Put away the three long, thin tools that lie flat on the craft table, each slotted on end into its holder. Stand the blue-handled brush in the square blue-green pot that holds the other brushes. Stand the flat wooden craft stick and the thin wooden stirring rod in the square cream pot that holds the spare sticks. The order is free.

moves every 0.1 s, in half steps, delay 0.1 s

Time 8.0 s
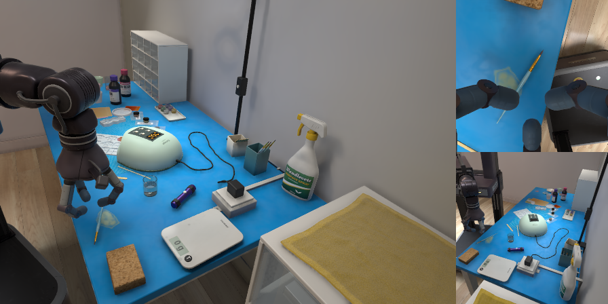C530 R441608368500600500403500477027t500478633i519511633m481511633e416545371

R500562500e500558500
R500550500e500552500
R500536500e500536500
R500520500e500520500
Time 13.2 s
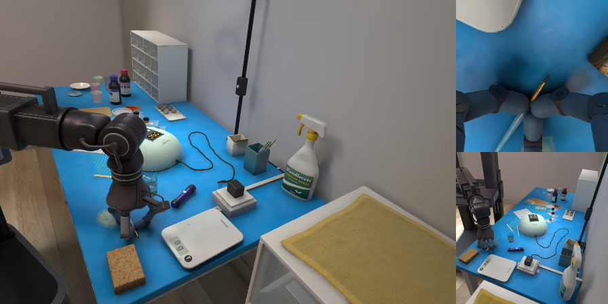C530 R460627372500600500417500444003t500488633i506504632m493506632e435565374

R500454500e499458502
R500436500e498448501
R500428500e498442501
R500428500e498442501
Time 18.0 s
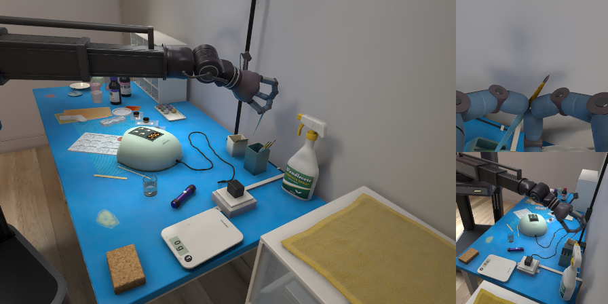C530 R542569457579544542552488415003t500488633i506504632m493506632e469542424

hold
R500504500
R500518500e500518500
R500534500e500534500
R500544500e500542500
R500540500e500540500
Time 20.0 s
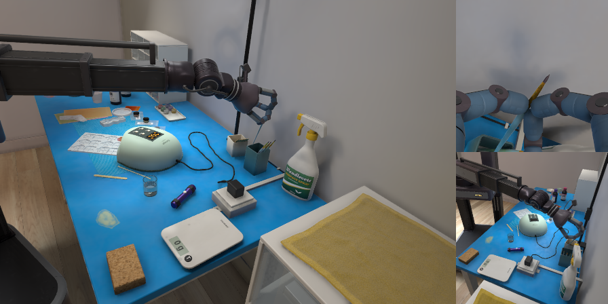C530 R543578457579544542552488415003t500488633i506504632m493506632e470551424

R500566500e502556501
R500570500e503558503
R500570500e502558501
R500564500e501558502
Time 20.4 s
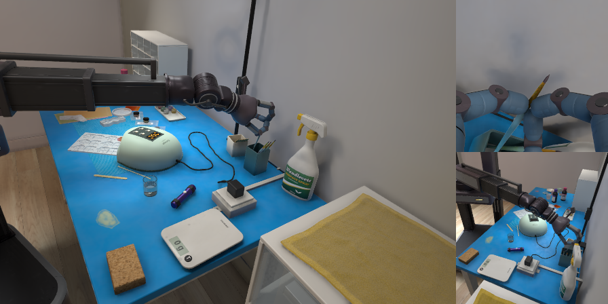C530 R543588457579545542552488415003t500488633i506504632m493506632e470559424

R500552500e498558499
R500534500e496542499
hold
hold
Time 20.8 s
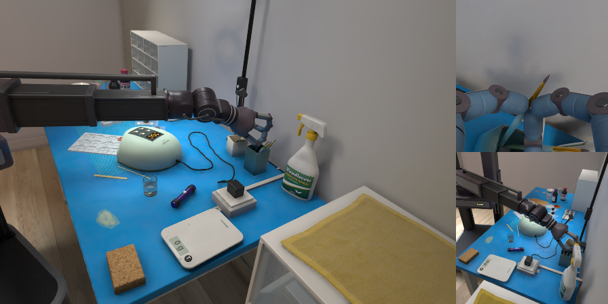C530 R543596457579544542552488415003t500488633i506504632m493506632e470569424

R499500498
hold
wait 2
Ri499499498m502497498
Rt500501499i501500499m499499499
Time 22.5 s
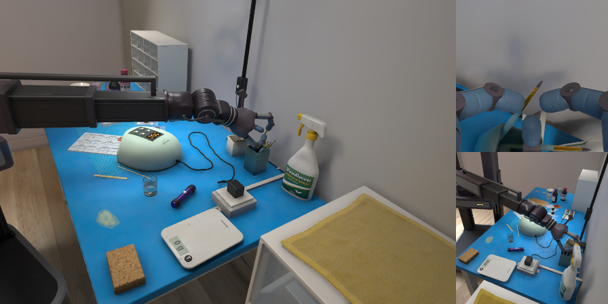C530 R543597457579544542552488415017t500484633i514508633m486508632e470570424

R500456500e500458500
R500440500e498448501
R500430500e496442499
R500430500e498442499
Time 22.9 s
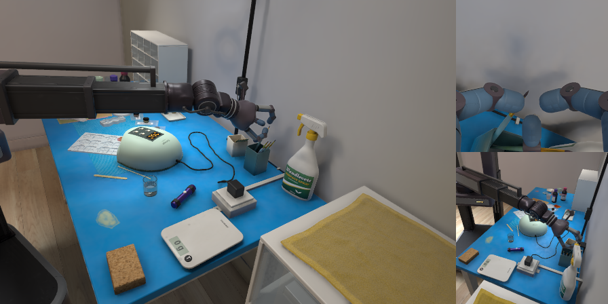C530 R543591457579544542552488415017t500484633i514508633m486508632e470564424

R500434500e498442499
R500434500e498442501
R500436500e500442500
R500436500e500442500
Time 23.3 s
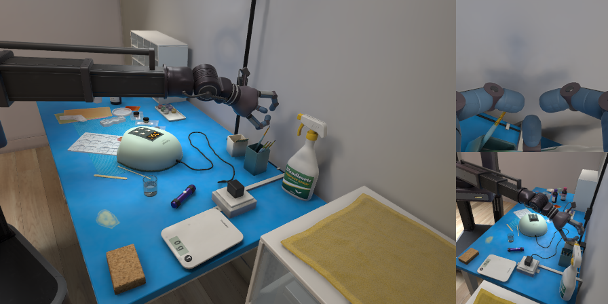C530 R543579457580542542552488415017t500484633i514508633m486508632e469554424

R500442500e501442502
R500456500e502448501
R500474500
hold
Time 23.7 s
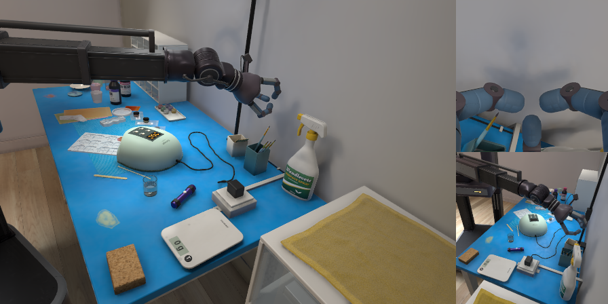C530 R543570457580543542552488415017t500484633i514508633m486508632e470544424

hold
hold
R483508492500502506500t500497500i502502500m498502500
R465518487499502513500t500496500i503502500m497502500
R438532478498504521500i503502500
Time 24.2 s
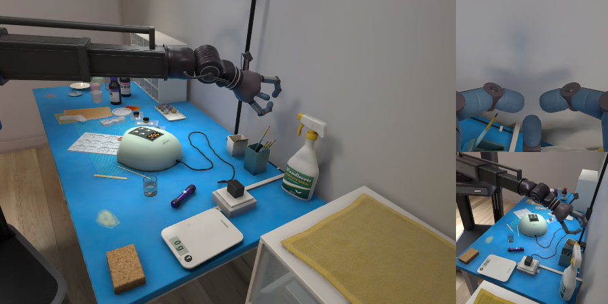C530 R542570457579544542552488415018t500483633i515508632m485508632e469542424

R419544471498506528500
R400552464495508533500
R391556461495510535500
R386558458494510537500
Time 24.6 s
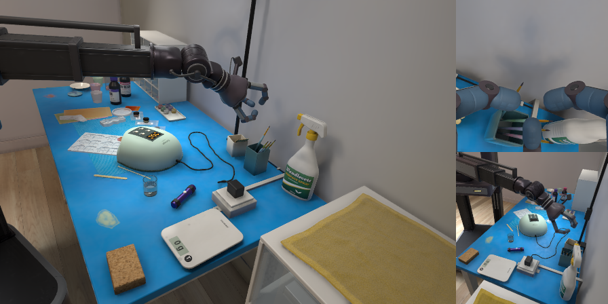C530 R532575453575553540551493414024t500480633i517510633m483510632e461542421

R384556458495512539500
R382556457493512540500
R382552457493514540500
R380550457491514540500
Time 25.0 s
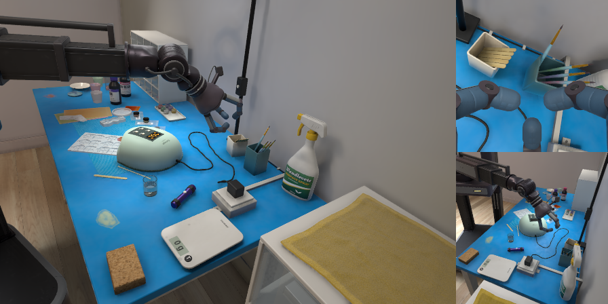C530 R510586445562571533545502411024t500480633i518510633m483510632e448542418

R380546457491514540500
R377544456491514540500
R377540456491516540500
R377538456488516539500
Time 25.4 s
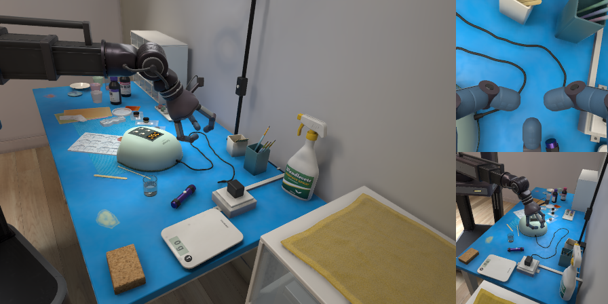C530 R492594439549583526538506408024t500480633i518510633m483510632e437542416

R377532456486516539500
R375528455486518539500
R375524455486518539500
R377520456486518537500
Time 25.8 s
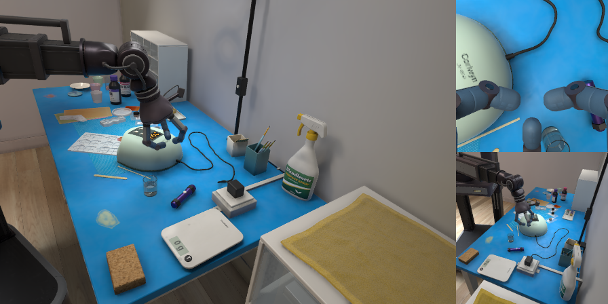C530 R471600431531594516527507404024t500480633i518510633m483510632e427542414

R384516458485516535500
R396510463486516531500
R412506469489514526500
R433502478491510519500
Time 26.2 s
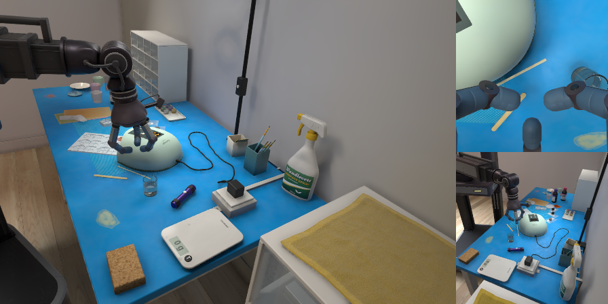C530 R448603423510599505515504401024t500480633i518510633m483510632e418542412

R453502482492506515500
R474500491
R488500495
hold
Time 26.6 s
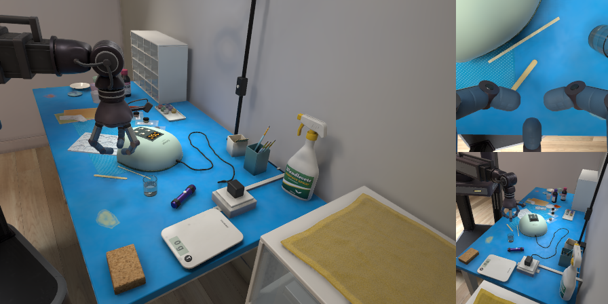C530 R438604419501600500510500401024t500480633i518510633m483510632e414542412

hold
hold
R499500498500498500500
R497500497502496499500
R496500495
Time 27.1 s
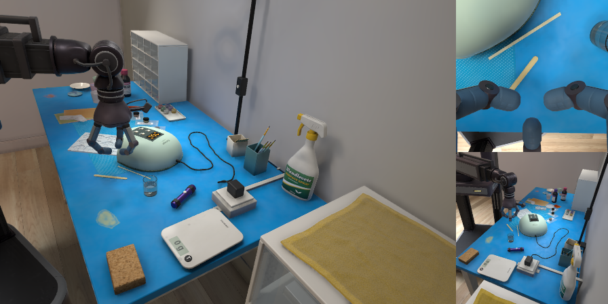C530 R438604419500600500511500401024t500480633i518510633m483510632e414542412

R497500497
hold
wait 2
R500510500e501510502
R500524500e501524502
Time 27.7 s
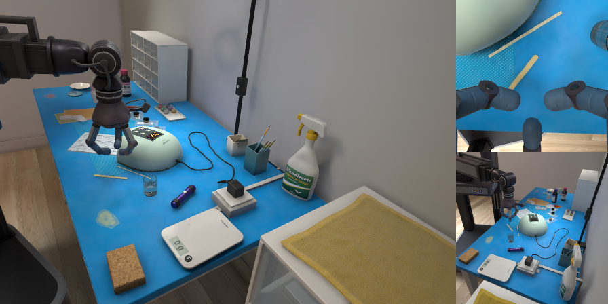C530 R437604419500600501512501401024t500480633i518510633m483510632e413542411

R500544500e501540502
R500560500e501552502
R500570500e501558502
R500570500e501558502
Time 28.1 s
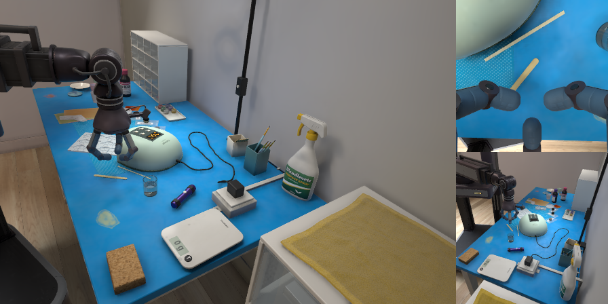C530 R437608419500600501512501401024t500480633i518510633m483510632e413548411

R500572500e501558502
R500570500e501558502
R500560500e501558502
R500544500e501544502
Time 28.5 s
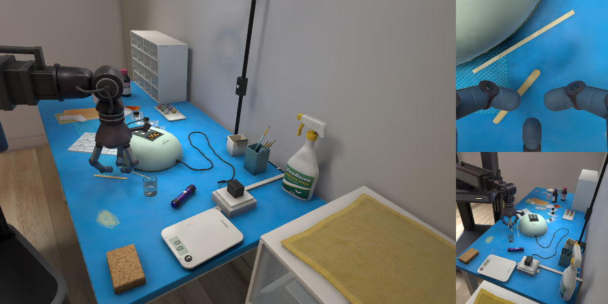C530 R437618419500600500512500401024t500480633i518510633m483510632e413558411

hold
hold
hold
hold
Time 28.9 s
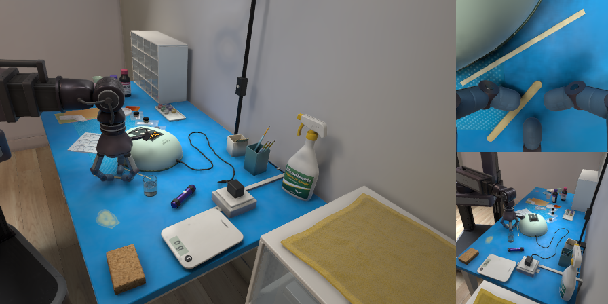C530 R437625419500600500512500401024t500480633i518510633m483510632e413563411

R500502500
R500510500e500510500
R500514500e500514500
R500512500e500512500
hold
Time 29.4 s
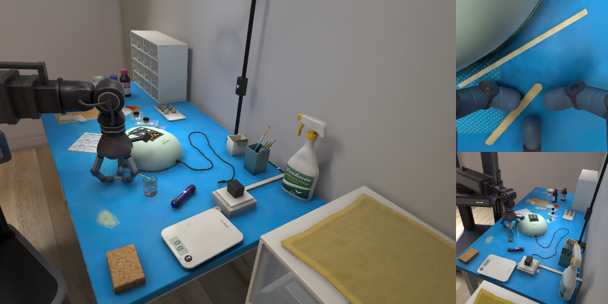C530 R437626419500600501512501401024t500480633i518510633m483510632e413565411

hold
hold
hold
R500502500
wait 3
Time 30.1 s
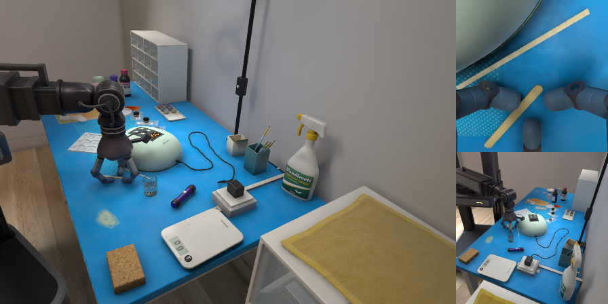C530 R437627419500600501512501401024t500480632i518510632m483510632e413566411

Rt500502501i499499501m501499501
Rt500505501i496498501m504498501
Rt500505500
Rt500504500i496498500m504498500
Rt500504500i496497500m504498500
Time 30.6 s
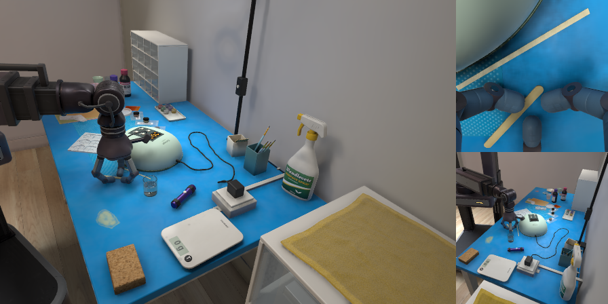C530 R437627419500600501512501401017t500484632i515509632m486508632e413566411

Ri496498500m504498500
Rt500504501i496498501m504498501
Rt500499501i496498501m499500501
Rt500500499i499499499m500499499
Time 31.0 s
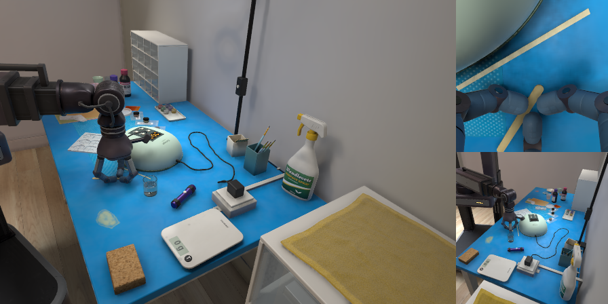C530 R437627419500600501512501401010t500487633i511507632m489507632e413566411

Rt500502498i497497497m503498497
Rt500503498i497497497m504497497
Rt500503499i497498498
Rm503498499
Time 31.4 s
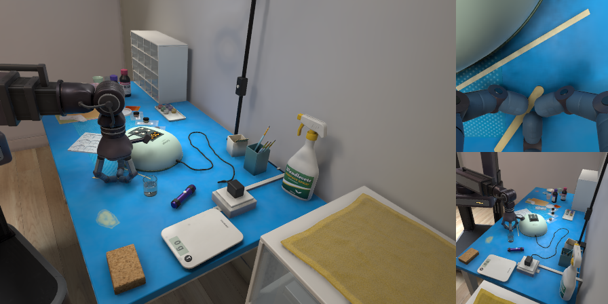C530 R437627419500600501512501401007t500487632i509506631m491506631e413566411

hold
hold
hold
R499494498e500494500
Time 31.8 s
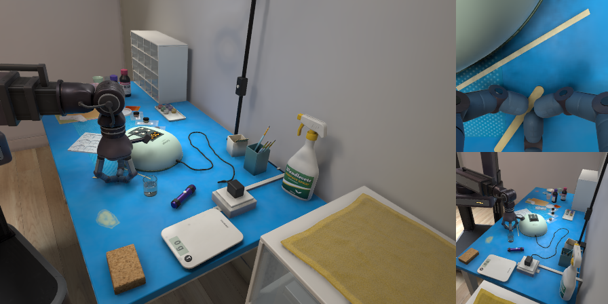C530 R437627419500600501512501401006t500487632i509506631m492506631e413566411

R499480498e500480500
R500462500e501464502
R500444500e501450502
R500430500e501444502
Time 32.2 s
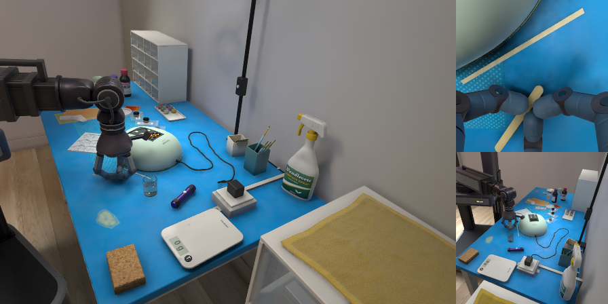C530 R437625419500600501512501401005t500488632i508505630m493505630e413563411

R500430500e501442502
R500428500e501442502
R500430500e501442502
R500430500e501442502
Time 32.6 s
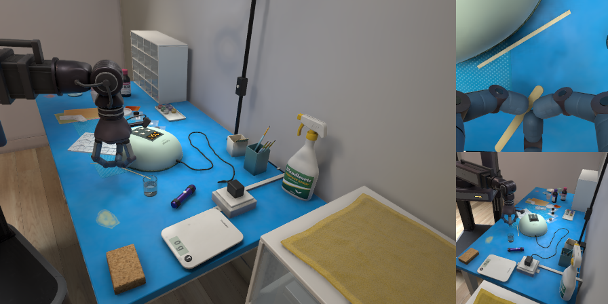C530 R437615419500600501512501401004t500488632i508505630m493505630e413553411

R500432500e501442502
R500440500e501442502
R500456500e501458502
hold
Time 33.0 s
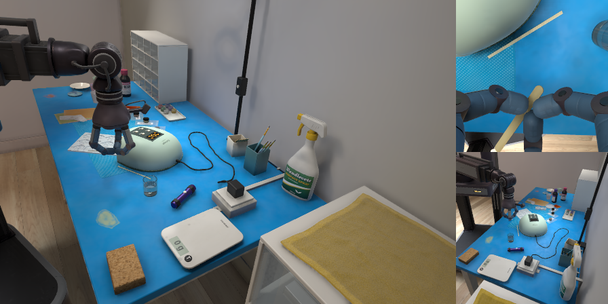C530 R437604419500600501512501401004t500488632i508505630m493505630e413543411

hold
hold
hold
R515500510501498496500
R533500522503496489500
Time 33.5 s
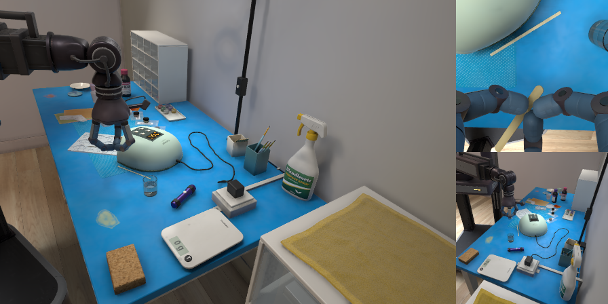C530 R437602419500600501512501401004t500488632i508505630m493505630e413540411

R557498538507492479500
R574496547509490473500
R587492558512488468500
R598486566513488465500
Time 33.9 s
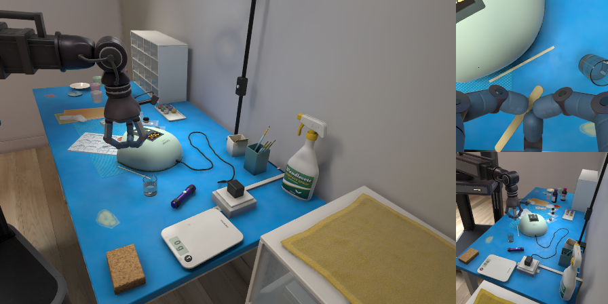C530 R447601425512599504516502401004t500488632i508505630m493505630e416540414

R601480569512486463500
R603476568512486461500
R602472566510488462500
R602468566510488462500
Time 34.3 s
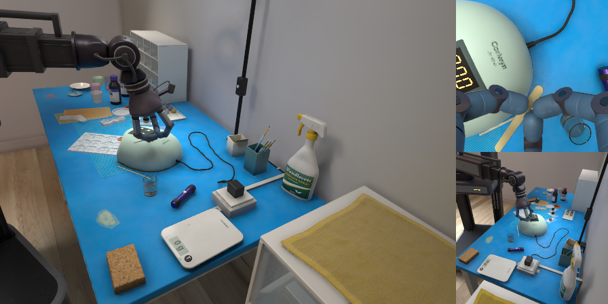C530 R462599435529595511524504403004t500488632i508505630m493505630e421540419

R601466569510488462500
R598462568510488462500
R598458566508488462500
R598454566507490460500
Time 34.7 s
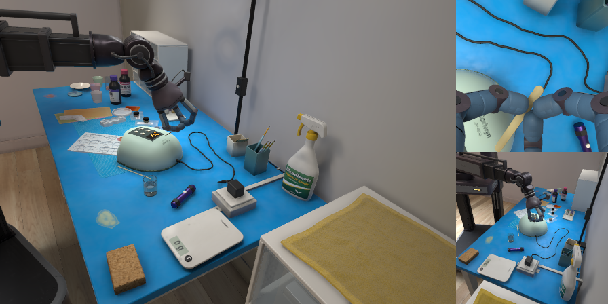C530 R482592448549585520532503405004t500488632i508505630m493505630e428540426

R598452566505490461500
R596450566505490461500
R595448564506490463500
R595444562506492463500
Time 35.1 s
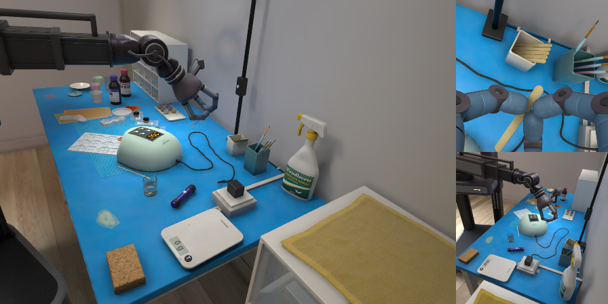C530 R499584459565571526538499407004t500488632i508505630m493505630e435540432

R590444561506492463500
R585444559505494465500
R575450551504494470500
R564456542503496474500
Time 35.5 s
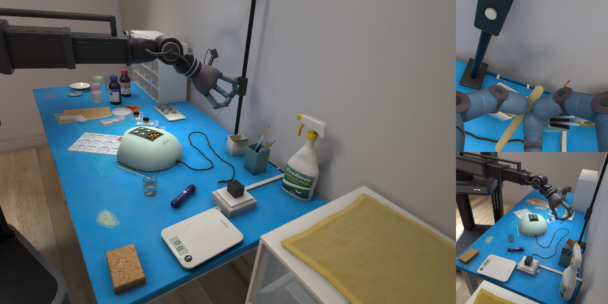C530 R515575470577556531541493409004t500488632i508505630m493505630e443540439

R548466530503496480500
R533476522502498485500
R520486513
hold
